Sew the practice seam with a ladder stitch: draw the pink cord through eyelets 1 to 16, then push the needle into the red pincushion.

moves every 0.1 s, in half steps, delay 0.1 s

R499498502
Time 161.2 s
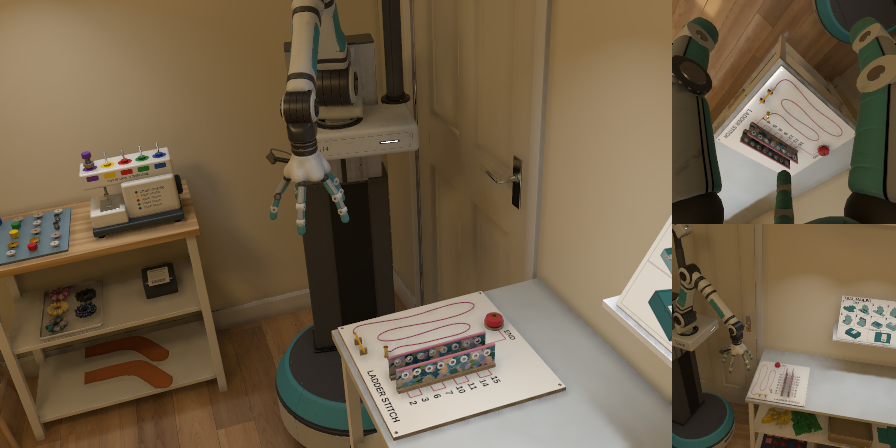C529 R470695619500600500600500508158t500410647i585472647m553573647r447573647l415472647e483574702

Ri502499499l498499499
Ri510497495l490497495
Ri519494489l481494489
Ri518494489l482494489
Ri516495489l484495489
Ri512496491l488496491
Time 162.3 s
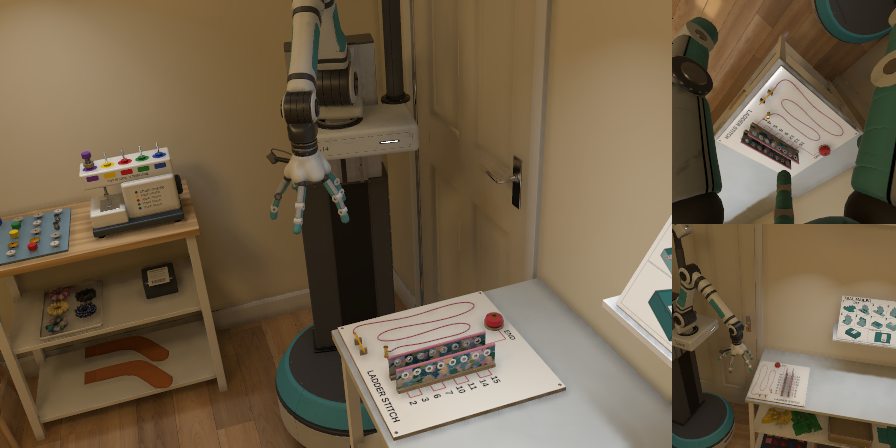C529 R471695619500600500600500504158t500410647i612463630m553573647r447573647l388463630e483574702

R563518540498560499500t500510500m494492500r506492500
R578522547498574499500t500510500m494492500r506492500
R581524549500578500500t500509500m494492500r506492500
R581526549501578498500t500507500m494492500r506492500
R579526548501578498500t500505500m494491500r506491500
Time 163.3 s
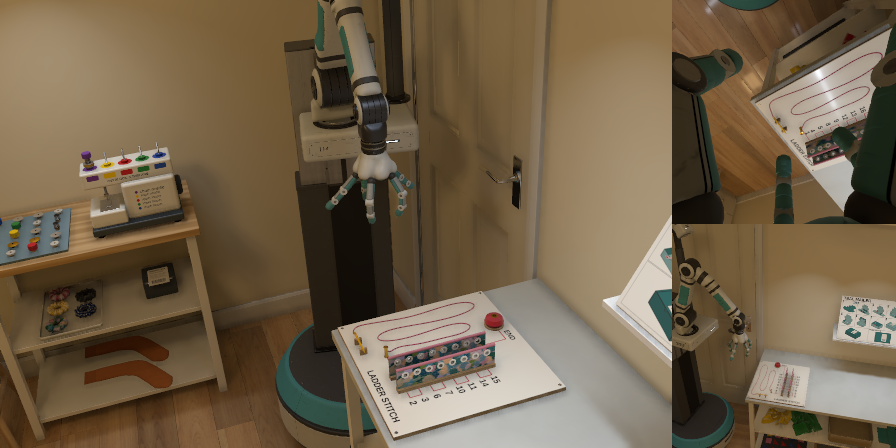C529 R510708642499600500533500406105t500435647i612463630m534547647r466547647l388463630e493571710

Rt500508500m493491500r507491500
Rt500508500m493491500r507491500
Rt500509500m493490500r507490500
Rt500510500m493490500r507490500
Rt500510500m493490500r507490500
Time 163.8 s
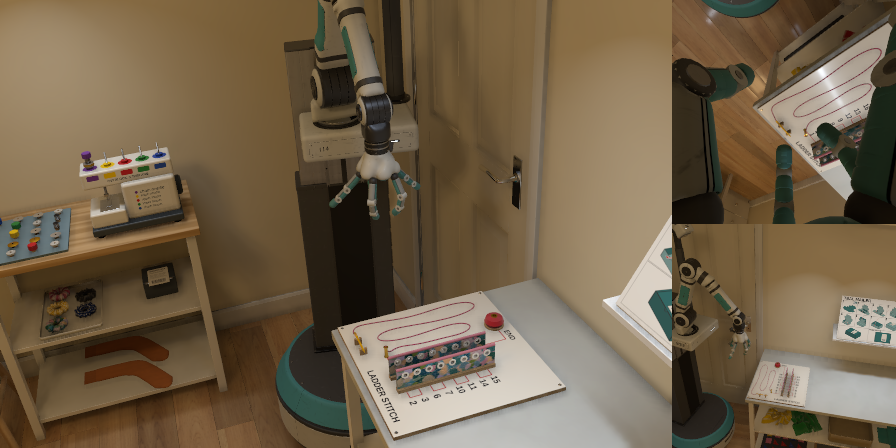C529 R512708642500600500528500404073t500448647i612463630m524533647r476533647l388463630e493572710

R496498502t500511499m493491499r507491499
R496496502t500511499m493491499r507491499
Rt500511500m493491500r507491500
Rt500511500m493490500r507490500
Rt500511500m496494500r504494500
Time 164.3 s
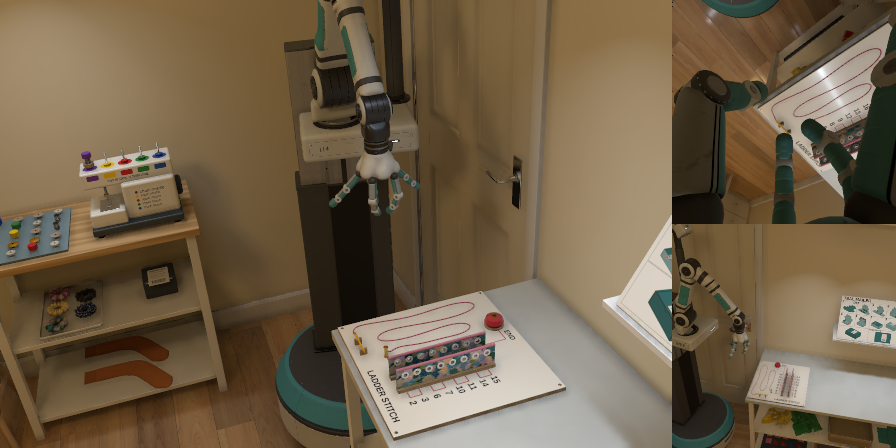C529 R511708643500600500528500404039t500465647i612463630m514520647r486520647l388463630e493571710

Rt500511500m497495499r503495499
Rt500511500m498497500r502497500
Rt500510500
Rt500505497i500500499m496494497r504495497l500500499
Rt500501500i501500499m499499500r501499500l499500499
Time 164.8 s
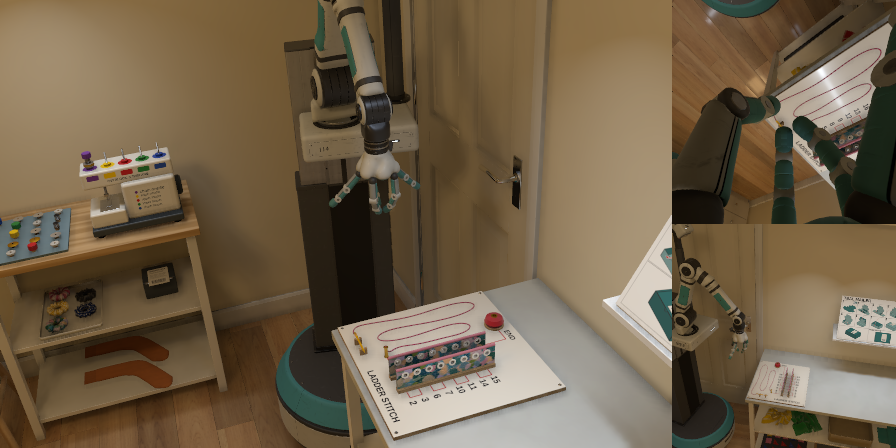C529 R511708642500600500528500404017t500482647i612463630m510513647r490513647l388464630e493571710

Rt500502500 B504501500
Rt500506498i501500499m497496498r503496498l499500499 B513504501
Rt500499500i502499498m501501500r499501500l498499498 B524508501
R501502496t500499501i503499497l497499497 B534511501
Rt500499502 B541513502
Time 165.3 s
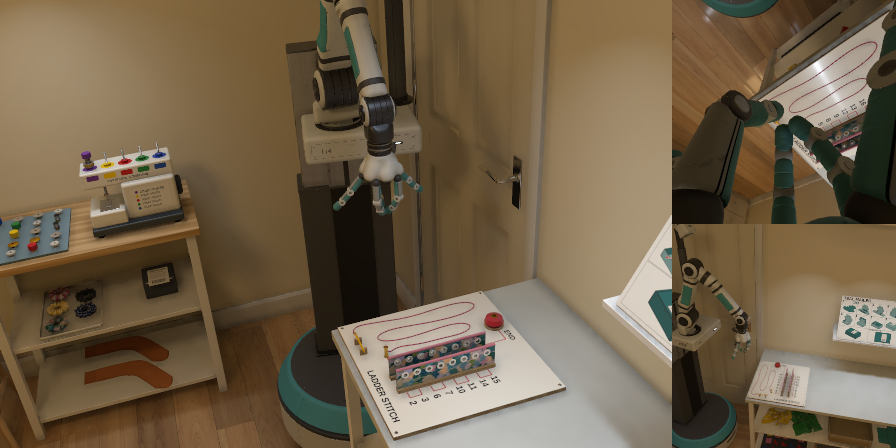C529 R514708636500600500528500404012t500484645i610464632m508510646r492511646l390464632e495571705

B545514502
Ri503499497l497499497 B545514502
B542513502
B537512502
B529509502
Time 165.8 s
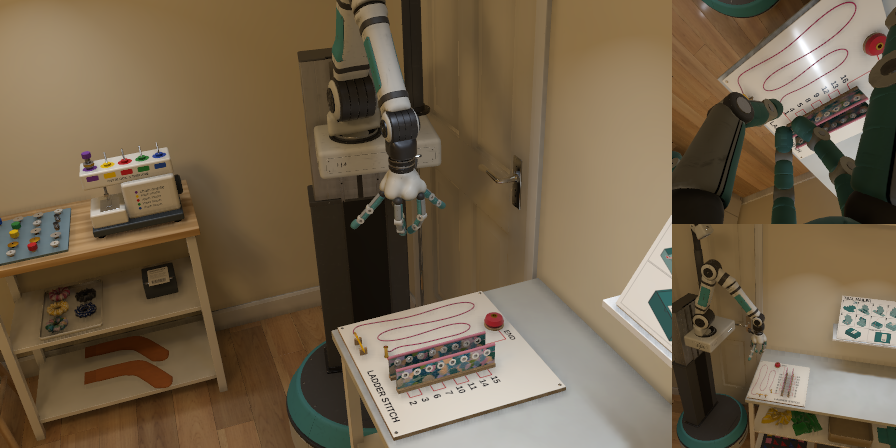C529 R525708612500600500529500404015t500485647i611464631m509512646r490513646l389464631e505571682

B519506501
B508503500
hold
hold
hold
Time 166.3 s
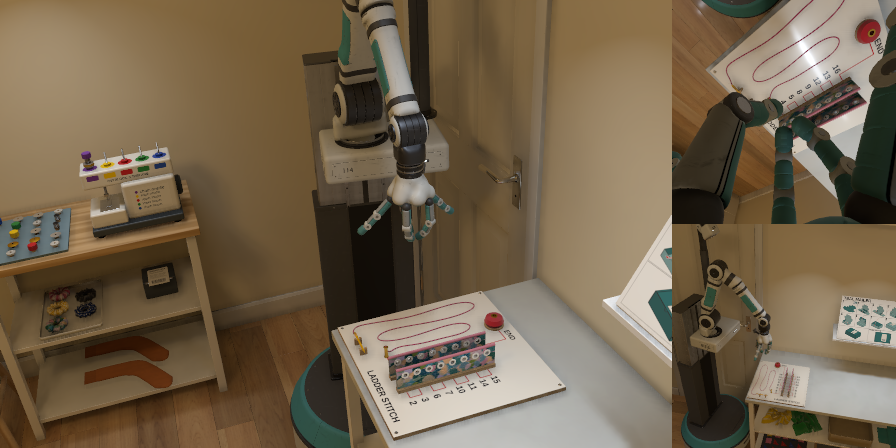C529 R528708606500600500529500404015t500485647i611464631m509512646r490513646l389464631e509571674

hold
hold
hold
hold
hold
R498502503
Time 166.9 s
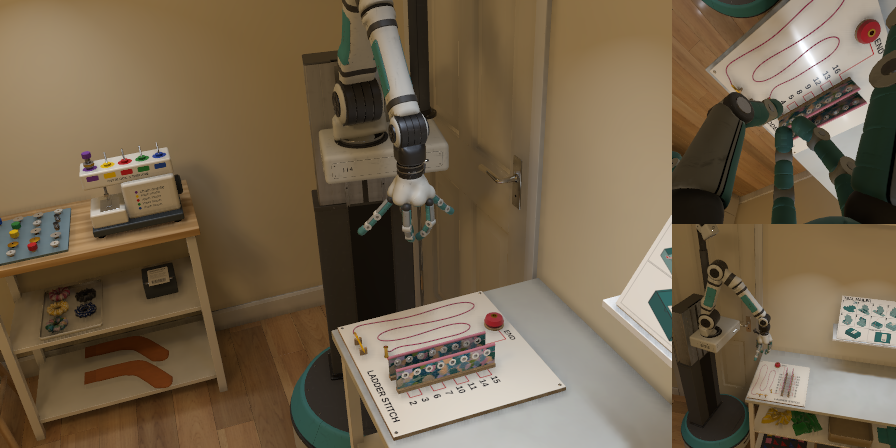C529 R528708606500600500529500404015t500485647i611464631m509512646r490513646l389464631e509571673

R499514502e500516500
R497532500e500534500
R497544500e501544498
R497548500e501544496
R498546503e501542496
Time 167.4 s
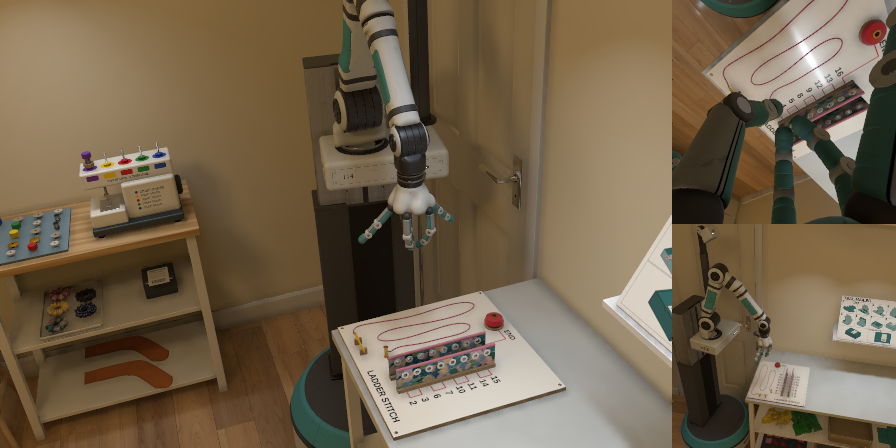C529 R528715606500600500529500404015t500485647i611464631m509512646r490513646l389464631e509578673

R498538503e500540500
R499524502e497536510
hold
hold
hold
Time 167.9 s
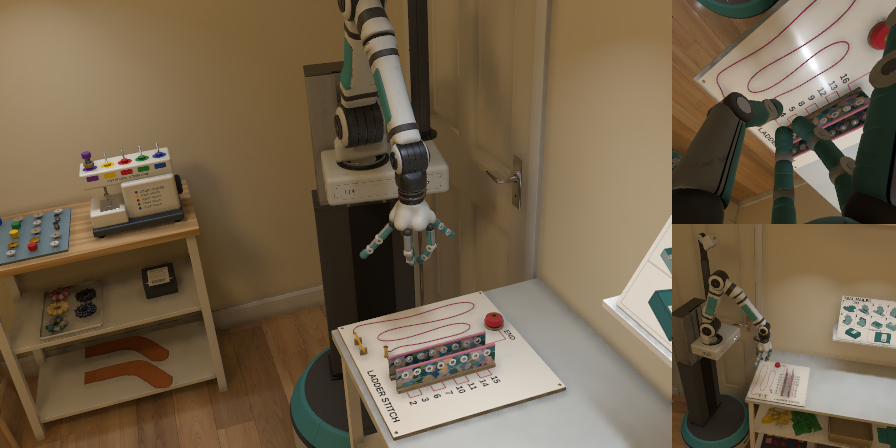C529 R528724606500600500529500404015t500485647i611464631m509512646r490513646l389464631e509587674

hold
hold
R478514498504520498500
R458532492508544493500
R437552486513568487500
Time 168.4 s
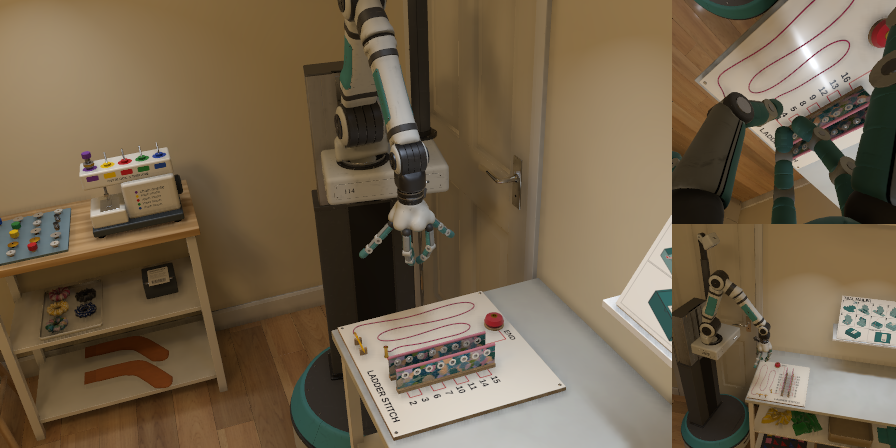C529 R526725606500600501523501403015t500485647i611464631m509513646r490513646l389464631e509587672

R421566483515588484500
R411572483512596482500
R410574485509598479500
R412574486503600477500
R415574488500598477500
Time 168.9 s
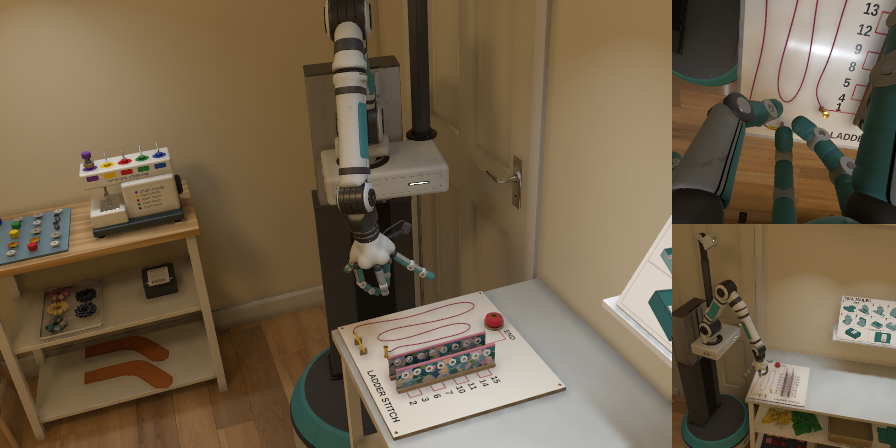C529 R506743601521598505447516417015t500485647i611464631m509513646r490513646l389464631e498596652

R429574492498582483500
R448574495496564489500
R470562496497542498500
R486546499499524502500
R496524502
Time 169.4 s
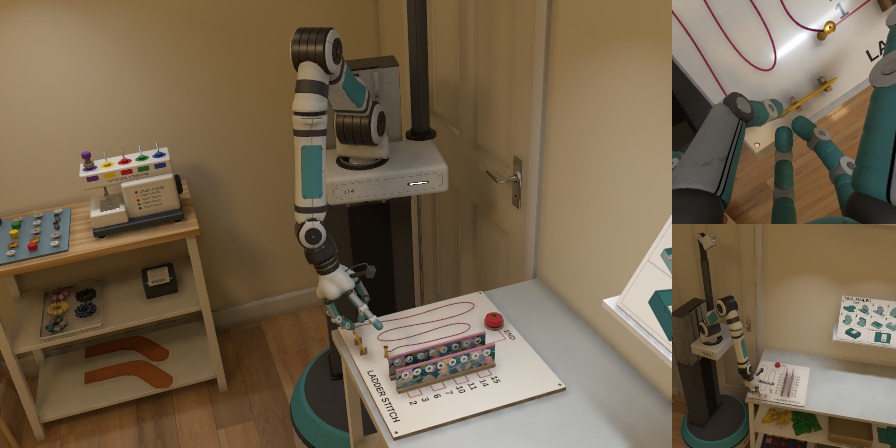C529 R489763598532594485408527471015t500485647i611464631m509513646r490513646l389464631e481608639

hold
hold
hold
hold
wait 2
R502498501
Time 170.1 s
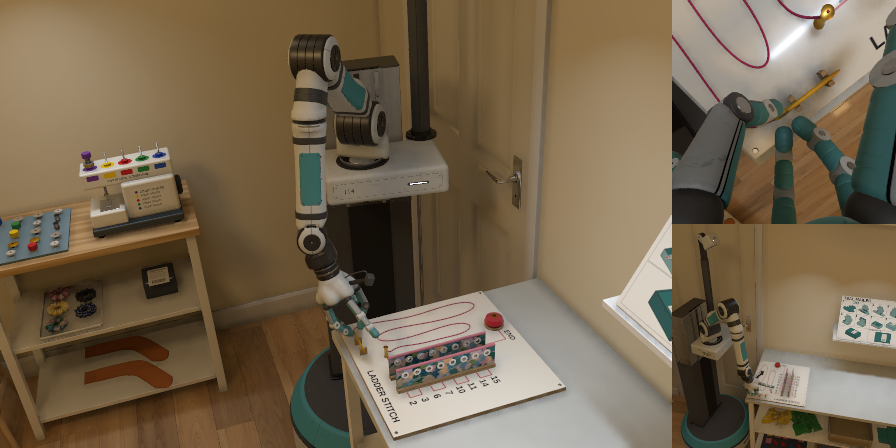C529 R489766598531594483407526474015t500485647i611464631m509513646r490513646l389464631e480610637

hold
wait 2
R502510501
R500520503
R500520503
R500514503
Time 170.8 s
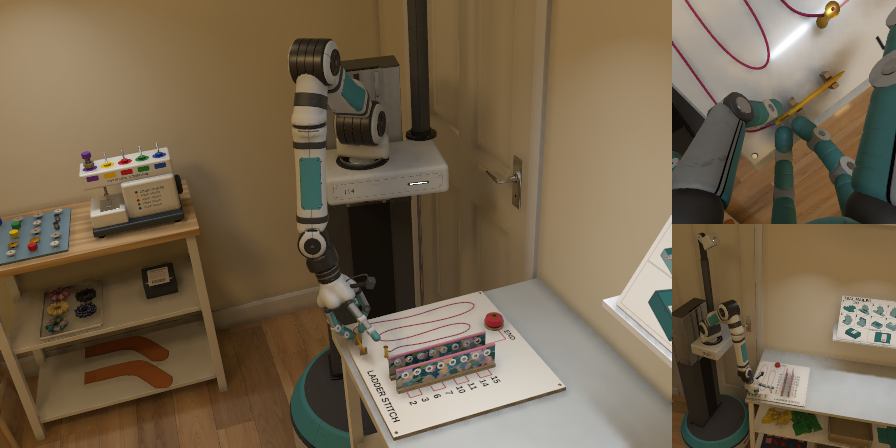C529 R489769598531594484407526474015t500485647i611464631m509512646r490513646l389464631e480612635

R502506501
hold
hold
Rt500502500i502500498m500499500r501499500l498500498
Rt500505500m498496500r503496500
hold
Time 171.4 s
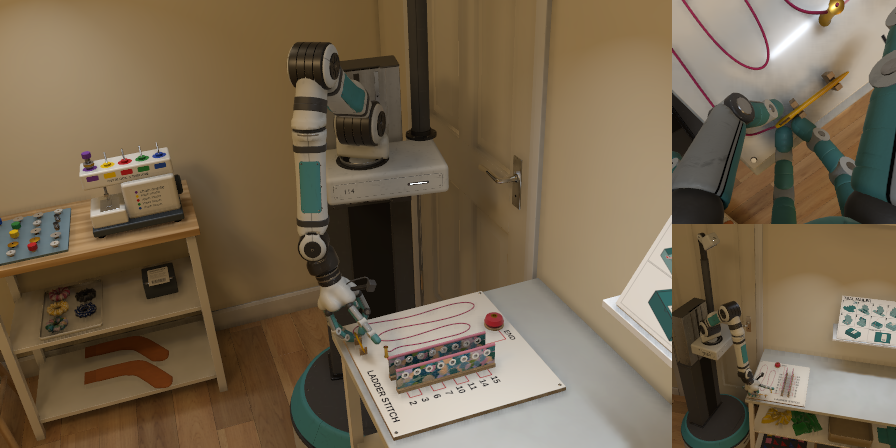C529 R490771598531594483407526474014t500486647i611464631m509512646r491512647l389464631e480614634

Rt500502500i502499498m499498500r502498500l498499498
Rt500504498i501499498m498497498r502497498l499499498
R499500502t500507496i499500501m497495497r504495497l501500501
Rt500505498i496501504m498497498r503497498l504501503
Rt500504498i495501504m497497498r503496498l504501504
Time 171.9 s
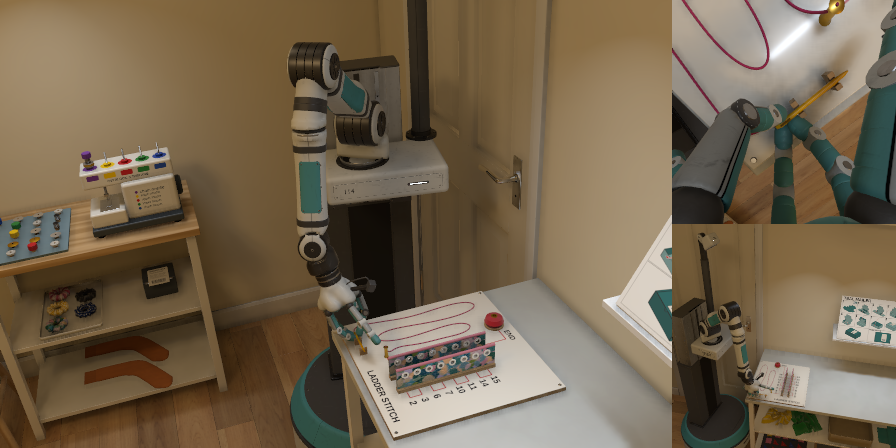C529 R489771598531594483407526474005t500491646i609465633m507509646r493509646l391465633e480614633

R502496501t500505498i495502504m497496498l505502504
R507482495502500501500t500505497i495502504r503496497l506502505
R516470487i495502504l506502504
R535464469502500501500i496501503
R550464453t500503498i499500501m499497498r503497498l502500501
